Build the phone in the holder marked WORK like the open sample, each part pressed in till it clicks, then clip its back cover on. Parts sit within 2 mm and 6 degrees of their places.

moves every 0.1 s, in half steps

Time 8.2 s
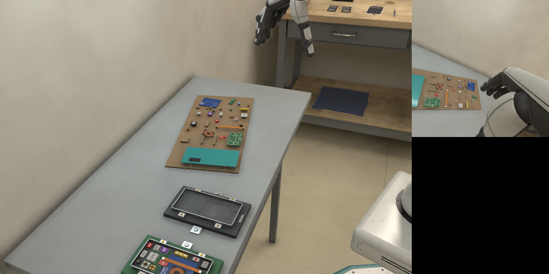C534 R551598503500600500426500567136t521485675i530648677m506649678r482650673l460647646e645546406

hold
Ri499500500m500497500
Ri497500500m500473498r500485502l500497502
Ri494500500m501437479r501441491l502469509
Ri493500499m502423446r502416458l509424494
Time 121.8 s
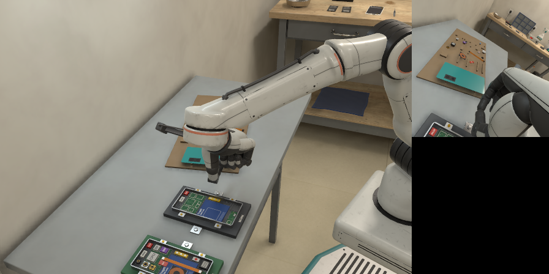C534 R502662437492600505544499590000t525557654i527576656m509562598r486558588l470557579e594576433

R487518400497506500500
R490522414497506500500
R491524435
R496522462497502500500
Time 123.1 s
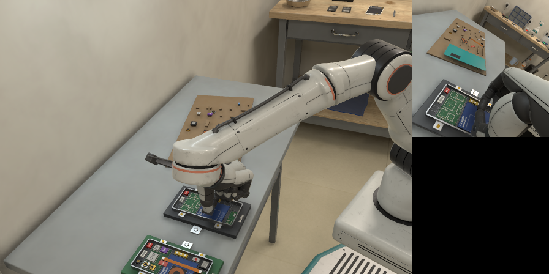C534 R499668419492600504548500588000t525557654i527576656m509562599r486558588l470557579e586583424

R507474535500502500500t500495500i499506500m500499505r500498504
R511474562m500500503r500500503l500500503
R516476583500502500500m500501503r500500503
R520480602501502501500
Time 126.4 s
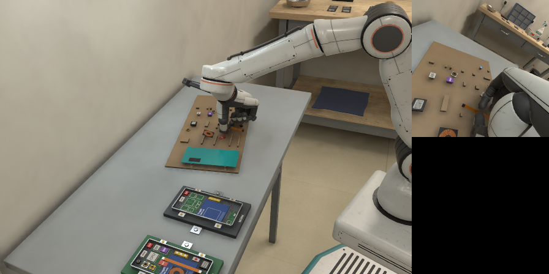C534 R513674514492600506555499583000t525552654i526583657m509562606r486557594l469555584e597574455

hold
Ri500495500
Rt500503500i500495500
R503496500t500503500
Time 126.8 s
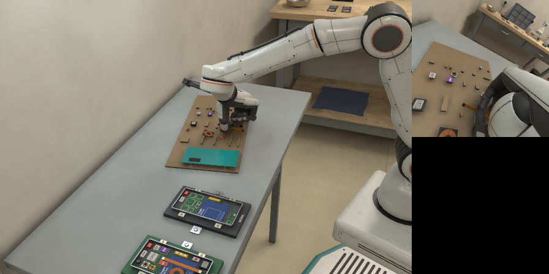C534 R513674514492600506555499583000t525557655i526577657m509562606r486557594l469555584e597574455

R503490500t500500499i500499499
R503484500t500501499i500498498m500500497r500500497l501500498
R501478499t500501499m500500496r500500496l501501497
R500474489m500499495l501501496
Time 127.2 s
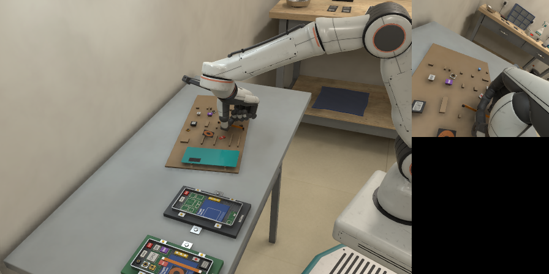C534 R513672514492600506555500583000t525557654i526576656m509562604r486557592l470556583e598574454

R497470472i500498500m500500496r499501497
R494468449500498500500m500500497r499501497l500500498
R490470425
R489476412499498499500m500500499
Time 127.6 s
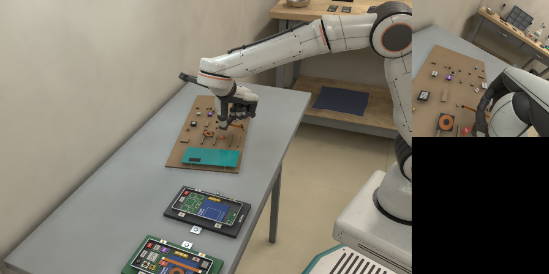C534 R512665506492600506555499584000t525557654i526575657m509562599r486558588l470557580e600573451

R487480405499496499500
R487484400
R487488400499498501500
R487492400
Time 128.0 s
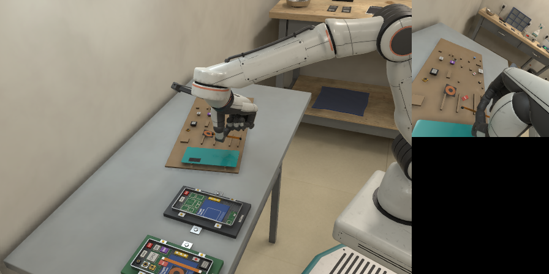C534 R508661482492599506553499585000t525557654i527574657m509562599r486558588l469556579e600573445

R487494400497498500500
R487498400497496500500
R487500400
R486502401497498500500
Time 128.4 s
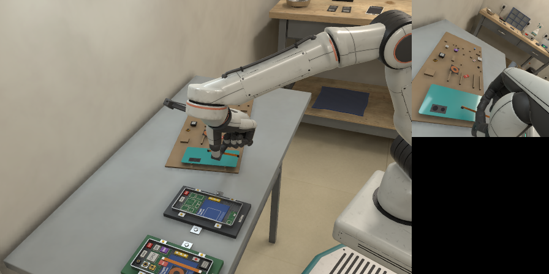C534 R505661459492599506552499586000t525557654i527574657m509562599r486558588l469556579e597574439

R486504401497498500500
R486506398497496500500
R486508401
R487512405497496500500
